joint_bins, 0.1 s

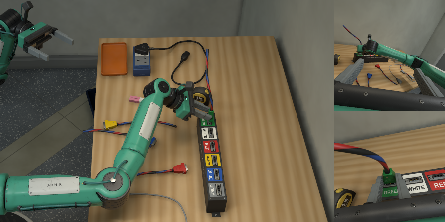R joints 84 34 -76 71 -152 78 -107, 868 -360 118, 68 -47 -56, -57 -82 0, 27. L joints 54 19 -20 123 -106 66 11, 530 12 325, 33 -94 -7, -93 -34 16, 110. Torso joints 516. Camera 27 -1163 1429, 42 51 -75, 79 -62 2

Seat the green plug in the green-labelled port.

127 128 128 128 128 127 129 0 128 128 128 128 128 128 128 255 128
